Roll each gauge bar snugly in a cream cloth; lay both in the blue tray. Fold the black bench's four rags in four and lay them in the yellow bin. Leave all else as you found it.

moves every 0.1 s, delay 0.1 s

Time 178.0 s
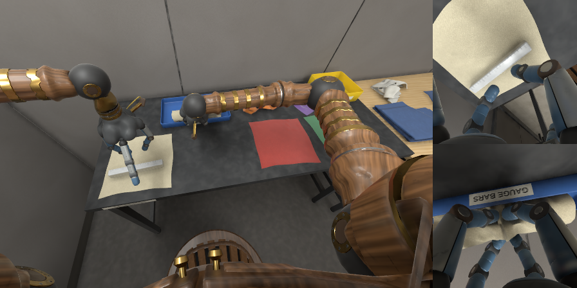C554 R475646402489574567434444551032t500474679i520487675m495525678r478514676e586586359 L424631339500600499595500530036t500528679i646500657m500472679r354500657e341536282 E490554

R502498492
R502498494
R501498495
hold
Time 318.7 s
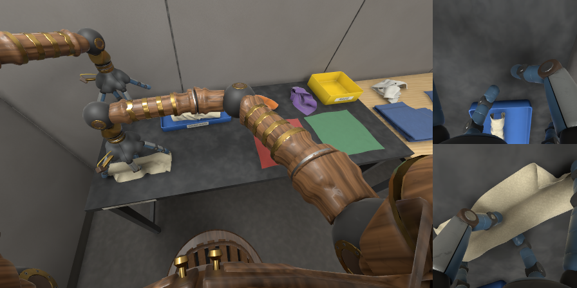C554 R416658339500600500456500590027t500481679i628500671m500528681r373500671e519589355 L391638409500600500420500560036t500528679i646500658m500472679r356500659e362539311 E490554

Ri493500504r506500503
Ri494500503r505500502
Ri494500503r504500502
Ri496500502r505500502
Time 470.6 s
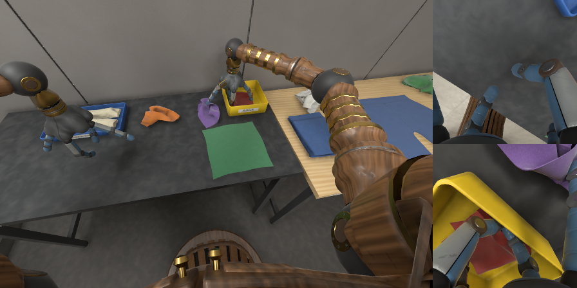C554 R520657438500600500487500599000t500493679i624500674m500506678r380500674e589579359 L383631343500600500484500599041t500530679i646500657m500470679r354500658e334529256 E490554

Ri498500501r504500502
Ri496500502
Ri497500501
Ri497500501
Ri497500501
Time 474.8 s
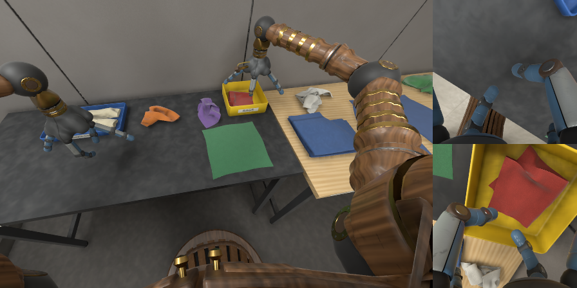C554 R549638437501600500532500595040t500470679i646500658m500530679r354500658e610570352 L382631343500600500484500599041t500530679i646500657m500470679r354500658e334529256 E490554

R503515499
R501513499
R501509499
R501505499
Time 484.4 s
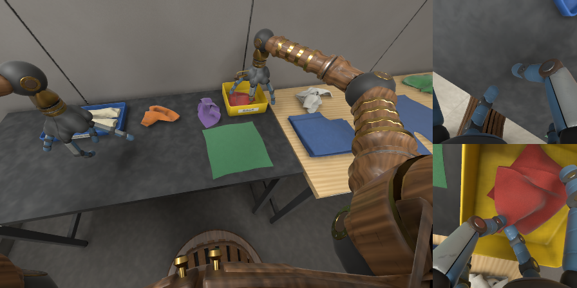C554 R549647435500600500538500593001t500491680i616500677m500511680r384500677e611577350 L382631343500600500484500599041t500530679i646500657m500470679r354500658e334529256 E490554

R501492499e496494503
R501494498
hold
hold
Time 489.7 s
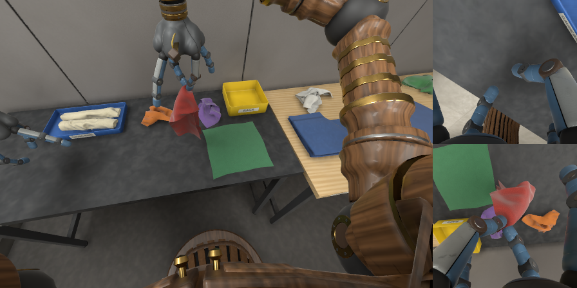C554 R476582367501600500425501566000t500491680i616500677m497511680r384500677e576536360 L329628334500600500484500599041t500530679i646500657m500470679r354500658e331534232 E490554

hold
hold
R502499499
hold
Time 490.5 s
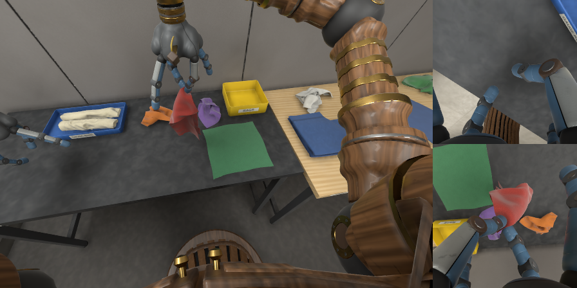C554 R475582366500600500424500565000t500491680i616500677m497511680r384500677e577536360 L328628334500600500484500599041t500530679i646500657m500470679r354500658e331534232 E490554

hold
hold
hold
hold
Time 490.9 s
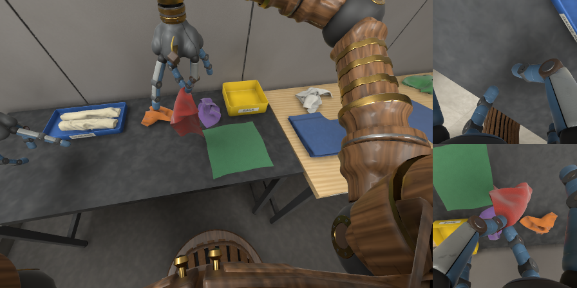C554 R475582366500600500424500565000t500491680i616500677m497511680r384500677e577536360 L328628334500600500484500599041t500530679i646500657m500470679r354500658e330534232 E490554

hold
hold
hold
hold
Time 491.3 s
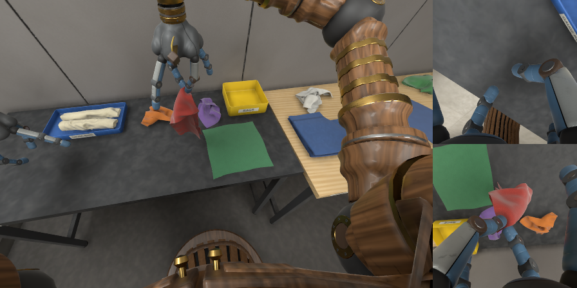C554 R475582366500600500424500565000t500491680i616500677m497511680r384500677e577536360 L328628334500600500484500599041t500530679i646500657m500470679r354500658e330534232 E490554

hold
hold
hold
hold
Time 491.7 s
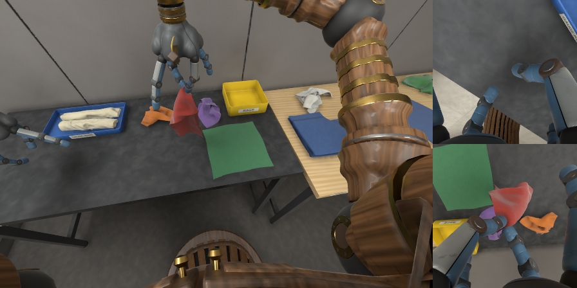C554 R475582366500600500424500565000t500491680i616500677m497511680r384500677e577536360 L328628334500600500484500599041t500530679i646500657m500470679r354500658e331534232 E490554

hold
hold
hold
hold
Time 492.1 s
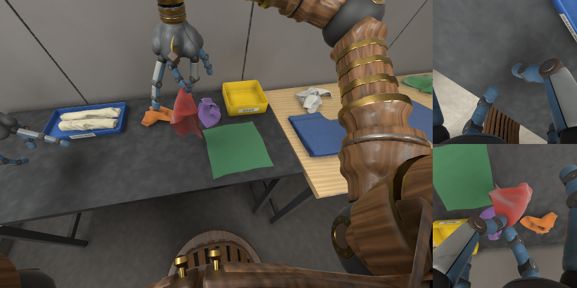C554 R475582366500600500424500565000t500491680i616500677m497511680r384500677e577536360 L328628334500600500484500599041t500530679i646500657m500470679r354500658e330534232 E490554

hold
hold
hold
hold
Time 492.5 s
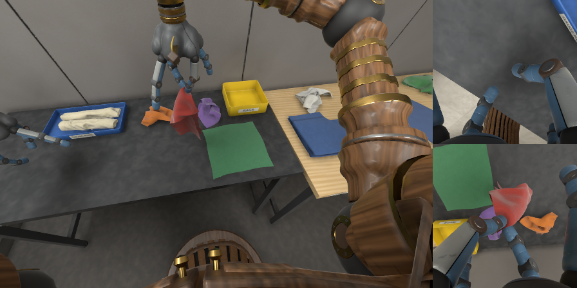C554 R475582366500600500424500565000t500491680i616500677m497511680r384500677e577536360 L328628334500600500484500599041t500530679i646500657m500470679r354500658e330534232 E490554

hold
hold
hold
hold
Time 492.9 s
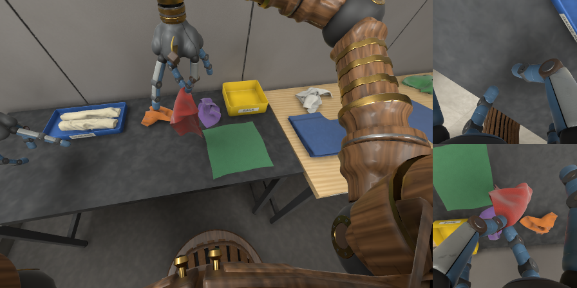C554 R475582366500600500424500565000t500491680i616500677m497511680r384500677e577536360 L328628334500600500484500599041t500530679i646500657m500470679r354500658e330534232 E490554

hold
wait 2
R501500498500497500500e499495499
R501501498500494500500e500490497
R501501497500492500500e500489497
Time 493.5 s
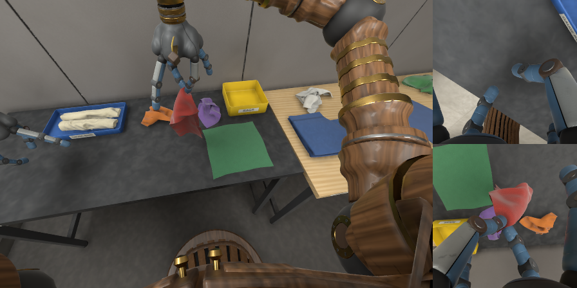C554 R475582366500600500423500564000t500491680i616500677m497511680r384500677e577535359 L328628334500600500484500599041t500530679i646500657m500470679r354500658e330534232 E490554

R500502497500490500500
R500502497500488500500e497502501
R500504497500487500500
R501503497500487501500
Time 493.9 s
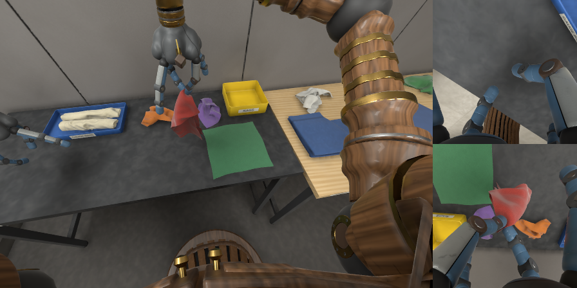C554 R475584365501600500413501549000t500491680i616500677m496511680r384500677e577533359 L328628334500600500484500599041t500530679i646500657m500470679r354500658e331534232 E490554

R501502497500487501500
R501502497500487500500
R500503496500487500500
R500503496500487500500
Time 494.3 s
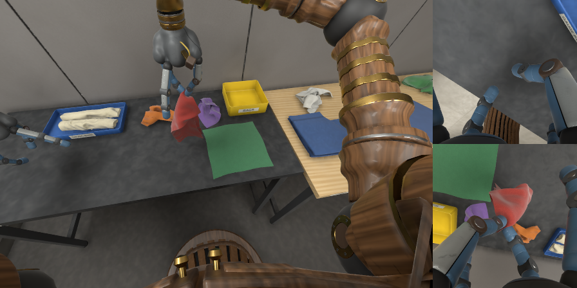C554 R474585364500600500405500533000t500491680i616500677m496510680r384500677e576536360 L328628334500600500484500599041t500530679i646500657m500470679r354500658e330534232 E490554

R500503497500487500500e496504502
R500503497500487500500
R500503497500487500500e498495499
R500503497500487500500e500486496
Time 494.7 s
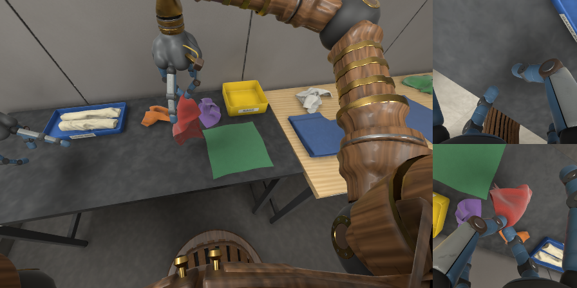C554 R474587363500600500401500510000t500491680i616500677m495510680r384500677e576537360 L328628334500600500484500599041t500530679i646500657m500470679r354500658e330534232 E490554

R501502497501488500500
R501502496500488500500
R500503497500487500500
R499503498500487500500
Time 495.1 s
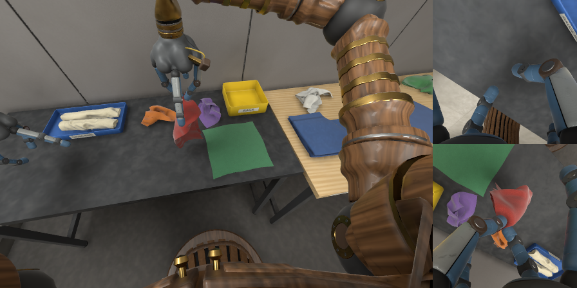C554 R473588362501600500400501490000t500491680i616500677m495510680r384500677e576536360 L328628334500600500484500599041t500530679i646500657m500470679r354500658e331534232 E490554

R499503498500487501500e497506502
R500502497500487501500
R500503497500487500500
R499504496500488500500
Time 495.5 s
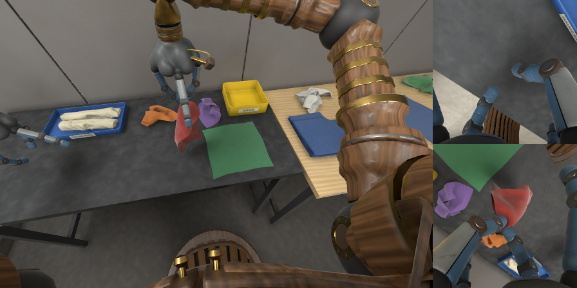C554 R472590362500600500405500470000t500491680i616500677m495510680r384500677e575539361 L328628334500600500484500599041t500530679i646500657m500470679r354500658e331534232 E490554

R496506496500490500500
R492510495500493500500
R487514494500496500500
R485516494500498500500e483505503
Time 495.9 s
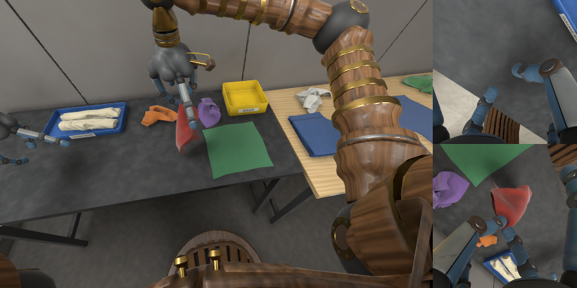C554 R470593360500600500409500458000t500491680i616500677m495510680r384500677e572542362 L328628334500600500484500599041t500530679i646500657m500470679r354500658e330534232 E490554

R484515494500498500500
R484515494
R484515494501498501500
R484515494
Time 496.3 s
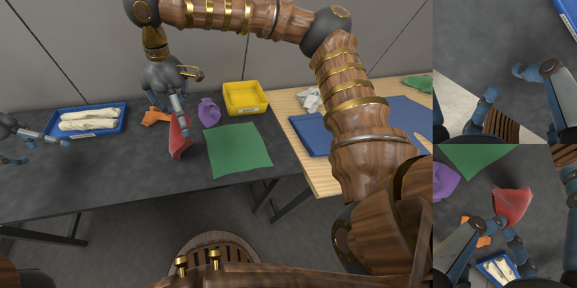C554 R462600358501600499410501455000t500491680i616500677m495510680r384500677e565544363 L329628334500600500484500599041t500530679i646500657m500470679r354500658e331534232 E490554

R484514494
R484514495
R483514495e481507501
R483514495e480505500
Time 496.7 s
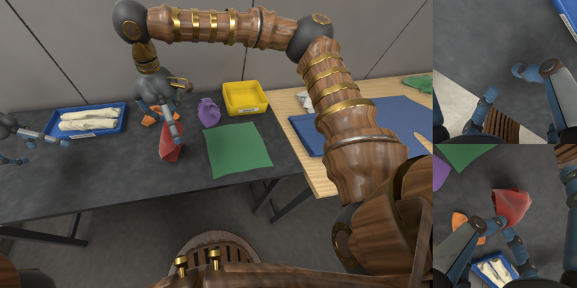C554 R454608356501600500411501454000t500491680i616500677m495510680r384500677e556549364 L329628334500600500484500599041t500530679i646500657m500470679r354500658e331534232 E490554

R483513494
R483514494
R483514495
R483514495
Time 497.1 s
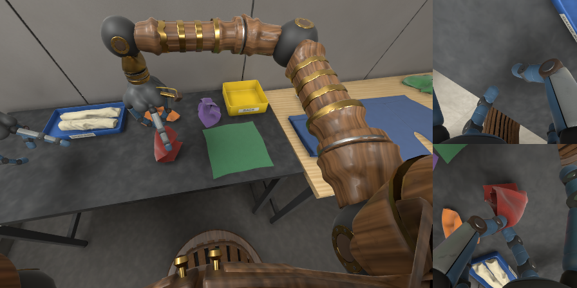C554 R446614354501600500411501454000t500491680i616500677m495510680r384500677e550551364 L329628334500600500484500599041t500530679i646500657m500470679r354500658e331534232 E490554

R483513495
R483513494e479507498
R483514494e481507498
R483514494e479507497
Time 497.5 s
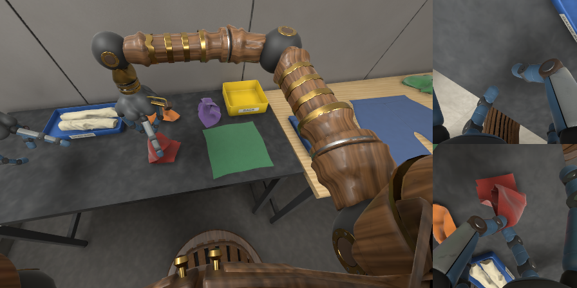C554 R438620352501600500411501454000t500491680i616500677m495510680r384500677e542555364 L329628334500600500484500599041t500530679i646500657m500470679r354500658e331534232 E490554

R483514495
R483513496
R483513495
R483514494
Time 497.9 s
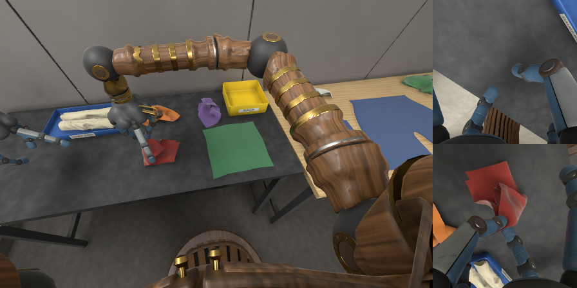C554 R430627351501600500411501454000t500491680i616500677m495510680r384500677e533558363 L329628334500600500484500599041t500530679i646500657m500470679r354500658e331534232 E490554

R483514494
R483513495
R483513495e480515495
R483514494
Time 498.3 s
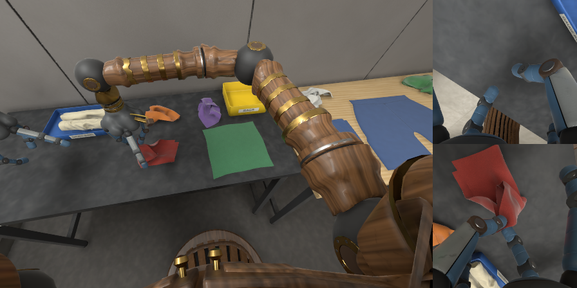C554 R422633349501600500411501454000t500491680i616500677m495510680r384500677e525562361 L329628334500600500484500599041t500530679i646500657m500470679r354500658e331534232 E490554

R483514495
R483514494
R483514494
R483513495
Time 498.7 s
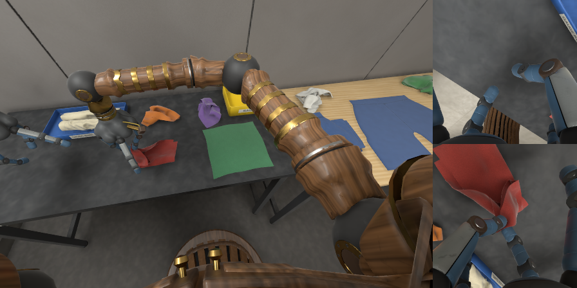C554 R414640347501600500411501454000t500491680i616500677m495510680r384500677e517568358 L329628334500600500484500599041t500530679i646500657m500470679r354500658e331534232 E490554

R483513495
R483514495e479507490
R483513495e481506490
R485511495e484505491
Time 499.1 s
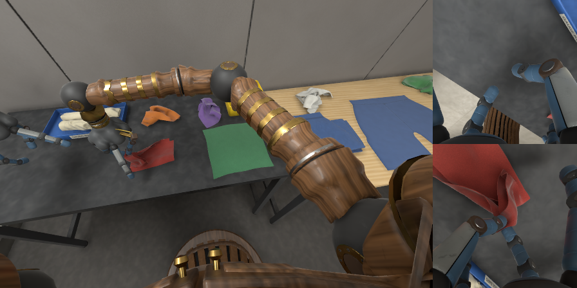C554 R405647345501600500411501454000t500491680i616500677m495510680r384500677e509572354 L329628334500600500484500599041t500530679i646500657m500470679r354500658e331534232 E490554

R489509496
R492506497
R495504498
hold
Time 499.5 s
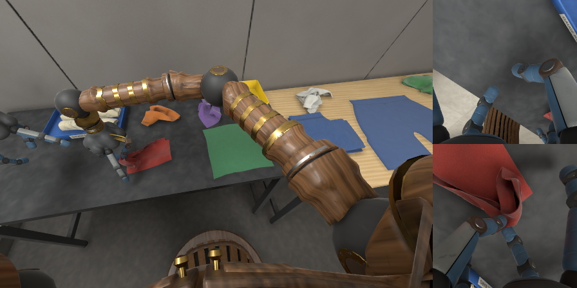C554 R399652344501600500411501454000t500491680i616500677m495510680r384500677e503573351 L329628334500600500484500599041t500530679i646500657m500470679r354500658e331533232 E490554

hold
hold
R501499498
hold
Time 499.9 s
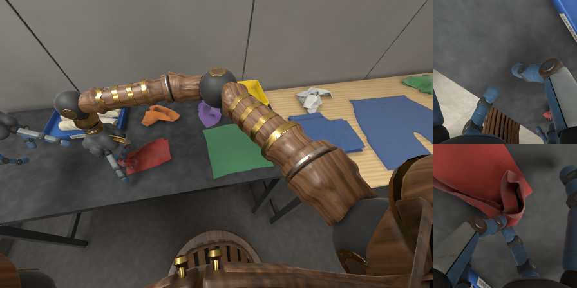C554 R399652344500600500411501454000t500491680i616500677m495510680r384500677e503573351 L329628334500600500484500599041t500530679i646500657m500470679r354500658e331533232 E490554

R501499499
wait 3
R500499499t500516490m505477485
Rt500506494i509500496m505489491r491500495
R500499498t500486500i517500491m505508497r483500491
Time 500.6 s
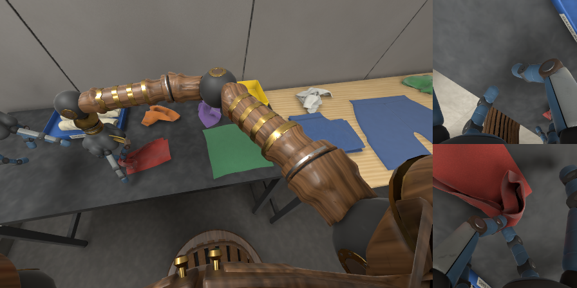C554 R399652343500600500411500454000t500491680i616500677m495510680r384500677e503573351 L329628334500600500484500599041t500530679i646500657m500470679r354500658e331533232 E490554

R500499498t500481501i521500487m505521500r478500487
R499499498t500480501i516500489m504524502r481500487
Rt500488500i514500489m501516502r486500489
R500499498i510500492r491500493
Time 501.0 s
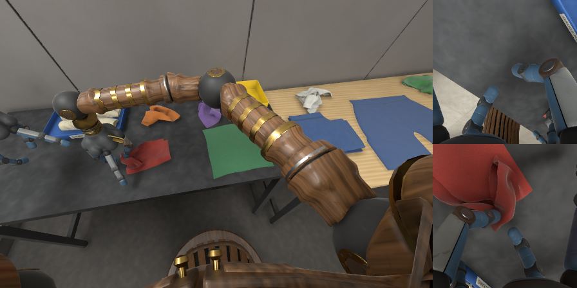C554 R398652343500600500411500454038t500471679i638500664m500529678r361500663e502574350 L329628334500600500484500599041t500530679i646500657m500470679r354500658e331533232 E490554

R500499498
R499499499
R499499499
hold
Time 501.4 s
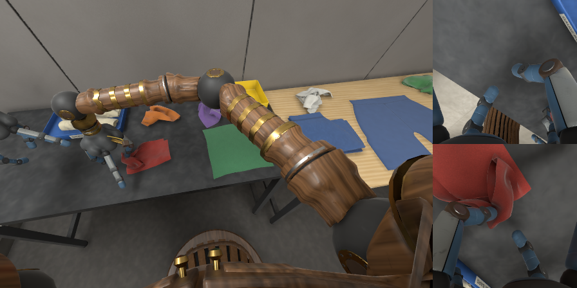C554 R397652343500600500411500454044t500468679i646500657m500532679r354500657e501574350 L329628334500600500484500599041t500530679i646500657m500470679r354500658e331533232 E490554

hold
hold
R501493499
R501486499
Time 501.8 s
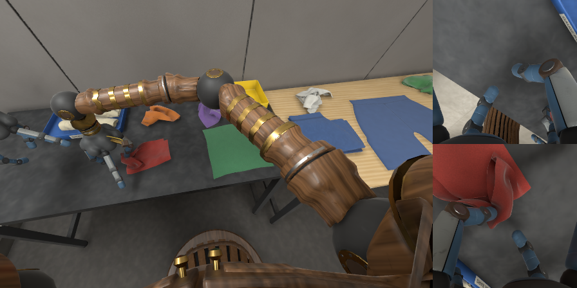C554 R397652343500600500411500454044t500468679i646500657m500532679r354500657e501574350 L329628334500600500484500599041t500530679i646500657m500470679r354500658e331533232 E490554

R501479499
R502475499
R504471500e498484500
R507471501e503482502
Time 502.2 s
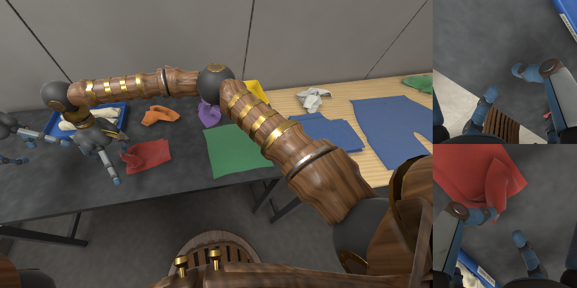C554 R397642343500600500411500454044t500468679i646500657m500532679r354500658e501570350 L329628334500600500484500599041t500530679i646500657m500470679r354500658e331533232 E490554

R516477502500505500500
R525485504499510500500
R530492504499511500500
R531495505500511500500
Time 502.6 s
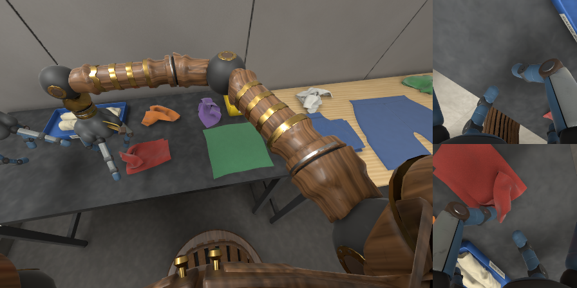C554 R405634344500600500407500463044t500468679i646500657m500532679r354500658e508564354 L329628334500600500484500599041t500530679i646500657m500470679r354500658e331534232 E490554

R532497504500510499500e523497510
R532497504499510499500
R531496505499511499500
R531496505499511499500
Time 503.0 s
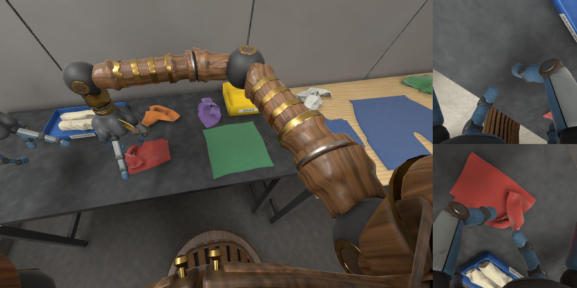C554 R418632346500600500402500479044t500468679i646500657m500532679r354500658e521563359 L329628334500600500484500599041t500530679i646500657m500470679r354500658e331534232 E490554

R531497505500510500500e526500508
R531497505500510500500e526497506
R532497504499511499500
R532497505499511499500
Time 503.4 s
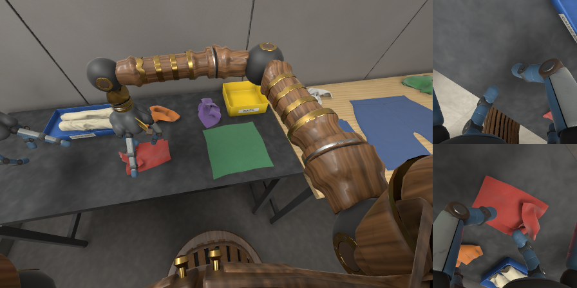C554 R434630349500600500400500498044t500468679i646500657m500532679r354500658e537562364 L329627334500600500484501599041t500530679i646500657m500470679r354500658e331533232 E490554

R531494505500510500500
R531496504500510499500e526498504
R531497505500511499500e526497502
R531497505500511500500e528499502
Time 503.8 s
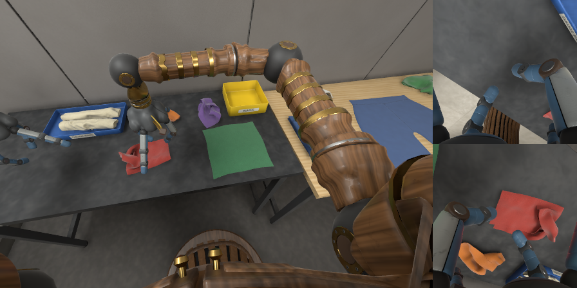C554 R445631351500600500401500512044t500468679i646500657m500532679r354500658e547564365 L329629334500600500484500599041t500530679i646500657m500470679r354500658e331535232 E490554

R531497505499510500500e528501501
R530495505499510500500e526497500 L501497500
R527498504500509499500
R522496503500507499500
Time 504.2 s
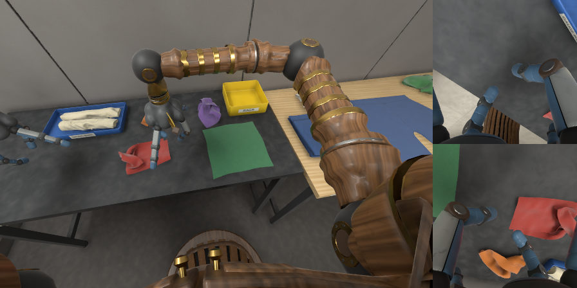C554 R458629353500600500404500528044t500468679i646500657m500532679r354500658e561562365 L329628334500600500484500599041t500530679i646500657m500470679r354500658e331534232 E490554

R516498502500506499500
R511499501500504500500
R506499500
hold
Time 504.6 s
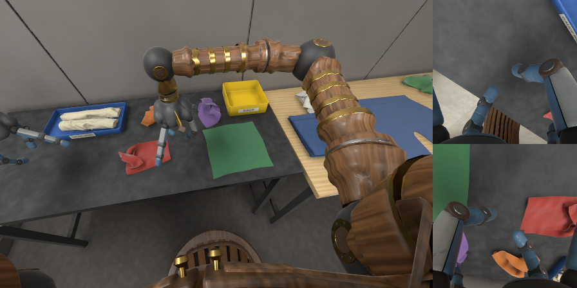C554 R464628354500600500406500535044t500468679i646500657m500532679r354500658e568561365 L328628334500600500484500599041t500530679i646500657m500470679r354500658e331534232 E490554

hold
R496503498500499500500t500502500m500498500
R490507497500498500500t500504499i499500501m500496499r501500501
R484511496500496500500t500502500i499500500m500499500r500501500
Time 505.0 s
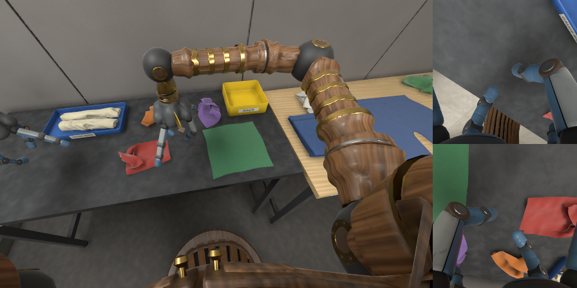C554 R463629354500600500406500534042t500469679i646500657m500531679r354500658e567562365 L328628334500600500484500599041t500530679i646500657m500470679r354500658e330534232 E490554

R479514495500495500500t500504498i499500501m500496498r501500500
R475516494500495500500t500499500i501500499m500500501r500500499e472506501
R474517493500495500500r499500499
R474517493501495500500
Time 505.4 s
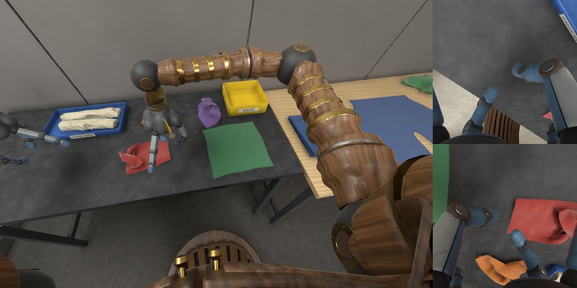C554 R453636352501600500404501527038t500472678i646500658m500529678r355500658e557565365 L329628334500600500484500599041t500530679i646500657m500470679r354500658e331534232 E490554

R475518494501495501500
R478520495500495501500
R483523495500496501500
R490523497501498501500e489511498
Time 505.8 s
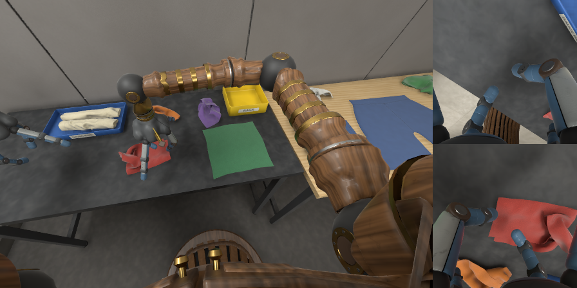C554 R442645350501600499402501520040t500470678i646500657m500530679r354500657e546570365 L329628334500600500484500599041t500530679i646500657m500470679r354500658e331534232 E490554

R498520498
R501515499
R502511499
hold
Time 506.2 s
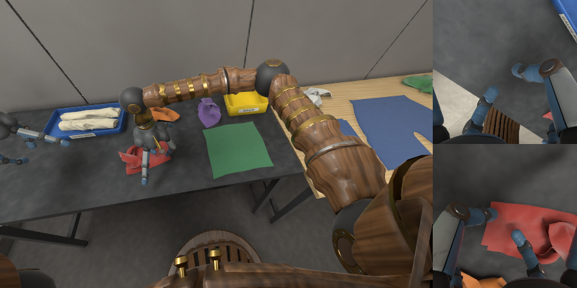C554 R440654350501600500402501519040t500470678i646500657m500530679r354500657e543575364 L329628334500600500484500599041t500530679i646500657m500470679r354500658e331534232 E490554

R501500499
hold
hold
R501503500
R501506500
